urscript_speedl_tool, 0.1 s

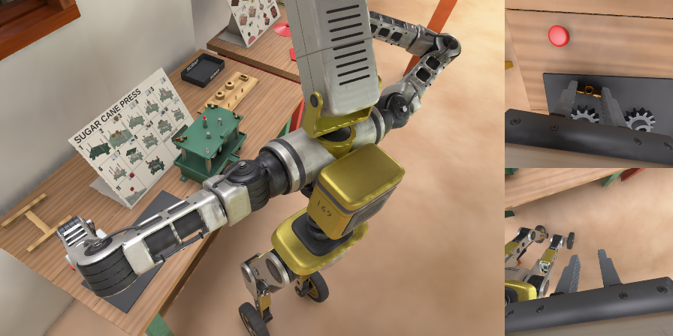R 307 668 929, 0 100 1, 50 0 86, 30. L -400 951 362, 0 100 0, 62 0 78, 37. Base. Camera 975, 4 79 61, 100 -5 0

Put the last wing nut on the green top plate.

speedl(in_tool([0.000, 0.000, 0.000, 0.00, 0.00, 0.00]), a=5) # right
rq_move(186) # right
speedl(in_tool([-0.001, 0.035, -0.100, 0.00, 0.00, 0.00]), a=5) # left
rq_move(255) # left
set_base([0.000, 0.000, 0.00])
